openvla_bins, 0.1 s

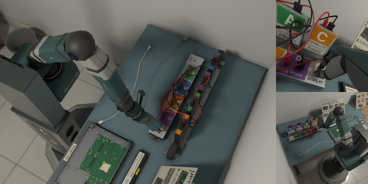R 91 160 1447, 27 32 91, 73 55 -41, 0, tips 11 33 126, 17 50 125, 6 44 66. Base. Camera 1431, -7 -44 -89

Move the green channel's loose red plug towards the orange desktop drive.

128 128 129 128 128 128 0 128 128 128 128 128 128 128 128 128 128 128 128
